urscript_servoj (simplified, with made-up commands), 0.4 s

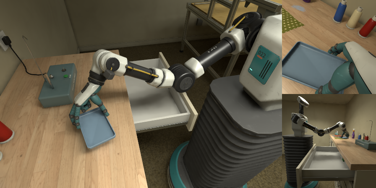R joints 60 -11 64 17 -85 1, 685 -34 220, -10 35 -93, 96 29 1, 95, tips 15 -9 124, 24 101 125, 7 102 125, -10 42 56, -22 42 51. Torso joints 315. Camera 579 369 705, -14 -71 -69, -98 20 0
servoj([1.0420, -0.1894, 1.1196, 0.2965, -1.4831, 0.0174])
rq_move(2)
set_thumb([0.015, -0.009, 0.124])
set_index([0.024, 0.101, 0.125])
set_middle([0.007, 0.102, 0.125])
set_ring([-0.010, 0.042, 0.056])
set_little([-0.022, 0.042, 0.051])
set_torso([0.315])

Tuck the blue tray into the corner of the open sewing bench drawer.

servoj([0.8450, 0.0388, 1.6006, 0.5897, -1.7905, 0.0191])
rq_move(42)
set_thumb([0.016, 0.013, 0.127])
set_index([0.023, 0.089, 0.127])
set_middle([0.006, 0.093, 0.126])
